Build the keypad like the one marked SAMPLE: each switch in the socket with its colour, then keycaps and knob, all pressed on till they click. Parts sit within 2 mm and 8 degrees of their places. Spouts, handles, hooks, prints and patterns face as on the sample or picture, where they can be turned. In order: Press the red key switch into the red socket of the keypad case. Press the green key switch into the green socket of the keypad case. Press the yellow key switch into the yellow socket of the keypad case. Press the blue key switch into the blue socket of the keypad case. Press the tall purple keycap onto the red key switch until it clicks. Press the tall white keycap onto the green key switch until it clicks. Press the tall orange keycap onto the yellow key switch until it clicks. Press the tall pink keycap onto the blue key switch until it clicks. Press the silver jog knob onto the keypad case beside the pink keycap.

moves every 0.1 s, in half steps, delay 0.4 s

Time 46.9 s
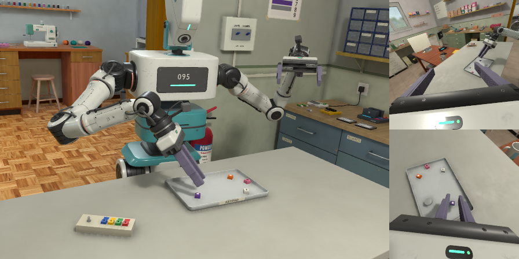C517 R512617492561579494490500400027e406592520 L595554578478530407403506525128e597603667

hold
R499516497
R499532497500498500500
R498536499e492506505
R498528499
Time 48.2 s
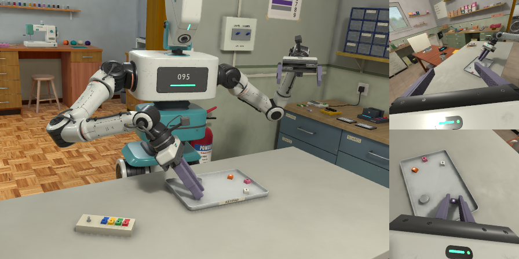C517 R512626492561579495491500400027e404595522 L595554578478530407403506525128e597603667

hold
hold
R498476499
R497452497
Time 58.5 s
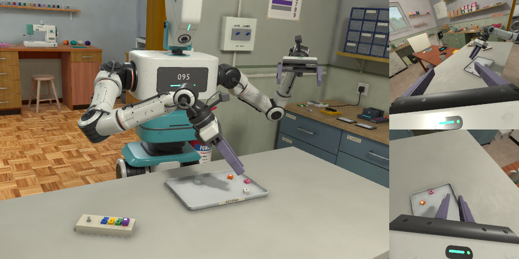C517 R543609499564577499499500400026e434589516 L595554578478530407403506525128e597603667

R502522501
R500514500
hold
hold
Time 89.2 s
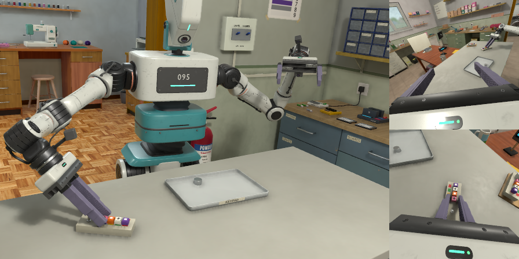C517 R454623445569572497496500400026e397584520 L595554578478530407403506525128e597603667

R503462503500502500500
R512456515502508501500
R525458530501514503500
R539468546501518503500
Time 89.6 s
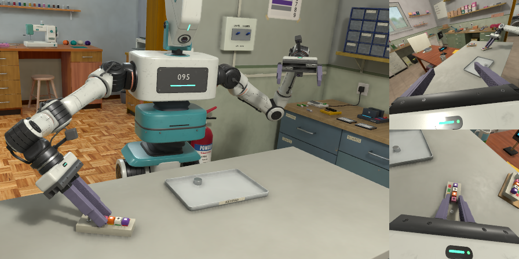C517 R455621444569572497496500400026e397583520 L595554578478530407403506525128e597603667

R552478561501520503500
R563488574501520503500
R568494582502518501500
R570498583502518501500
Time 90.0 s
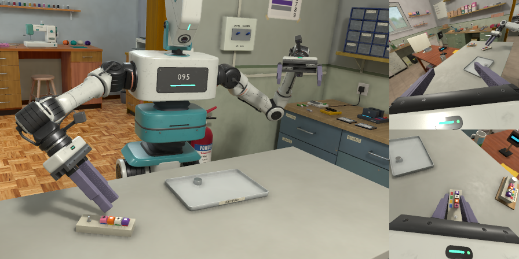C517 R460613450567574491486500401035e389583524 L595554578478530407403506525128e597603667

R568500582503520503500
R568500582503520503500
R570498583504520501500e514502490
R569500580502520501500
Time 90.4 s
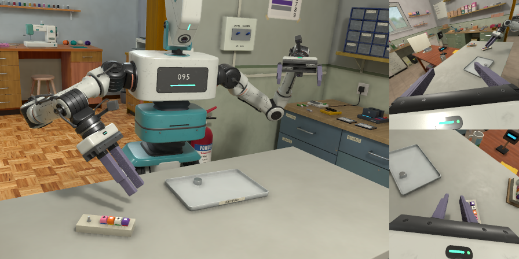C517 R474611467563575481471500404035e381585530 L595554578478530407403506525128e597603667

R567500580501520503500
R568502582503520503500
R567504580504520501500
R561508573504520501500
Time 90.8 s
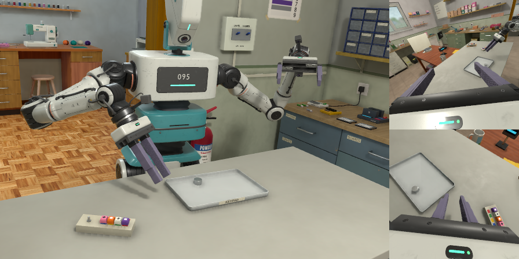C517 R489611485558577472456500410035e384586528 L595554578478530407403506525128e597603667

R555512565503520503500
R545516552501518503500
R534518542501516503500
R523520530501512503500
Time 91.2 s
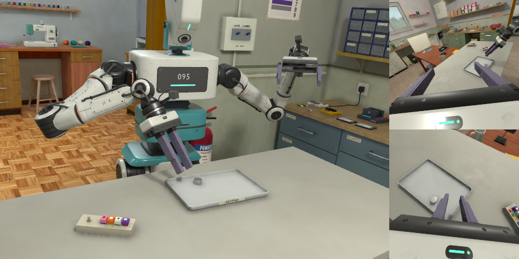C517 R503612502551578465443501418035e400591521 L595554578478530407403506525128e597603667

R515518518502508501500
R506518506
R502514501
R500508500
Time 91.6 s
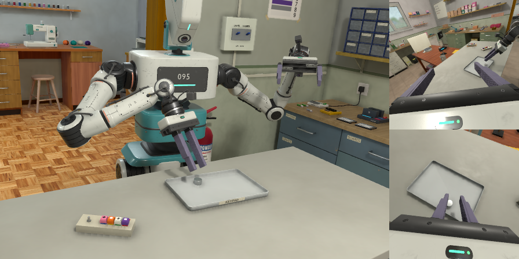C517 R511615512545580459433500426035e416594519 L595554578478530407403506525128e597603667

hold
hold
hold
R500518500
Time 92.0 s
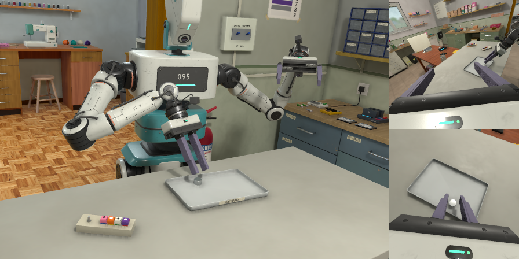C517 R512618512544580459432500427035e417596519 L595554578478530407403506525128e597603667

R499534502
R497534501
R498526499
R500518500
R500510500
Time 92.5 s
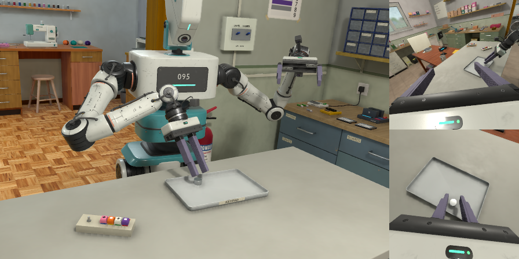C517 R512622513544580459432500427035e416598521 L595554578478530407403506525128e597603667

R500506500
R500502500
hold
R500500500500500500465
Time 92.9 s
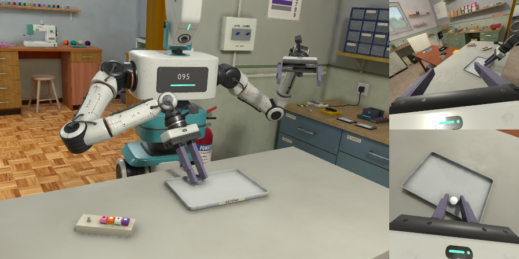C517 R511626513544580459432500427035e414600522 L595554578478530407403506525128e597603667

hold
hold
hold
hold
hold
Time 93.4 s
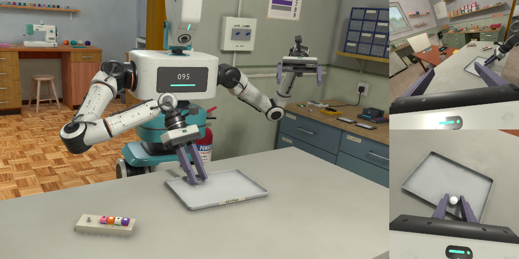C517 R511627513544580459432500427035e414600522 L595554578478530407403506525128e597603667

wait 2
R500476500
R497452497
R485442484
R471446468
R454458451
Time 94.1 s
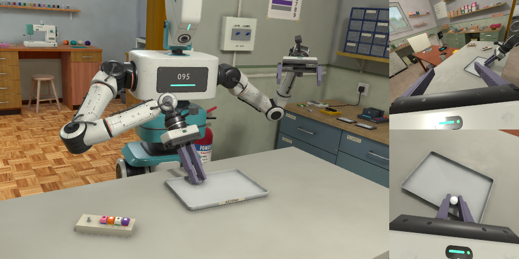C517 R511626513544580459432500427024e414599521 L595554578478530407403506525128e597603667

R440472436e426468505
R429484425
R423492419
R421498418
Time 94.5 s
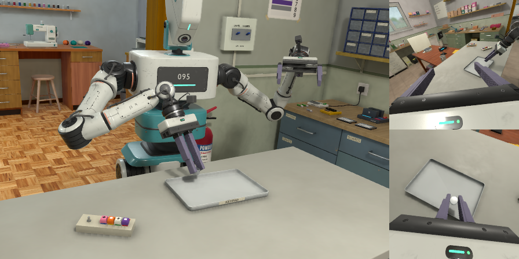C517 R507614508544580459432500427024e410593519 L595554578478530407403506525128e597603667

R423500419
R423500419
R421500418
R423500419
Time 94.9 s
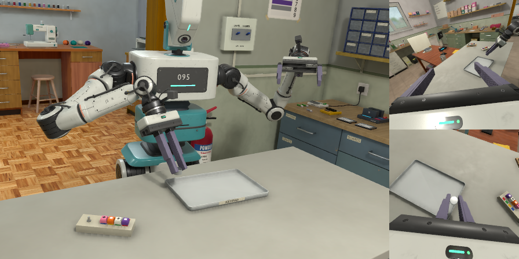C517 R493611494545580460432501426024e395589523 L595554578478530407403506525128e597603667

R423500419
R422500416497502501500
R423504419
R429506425
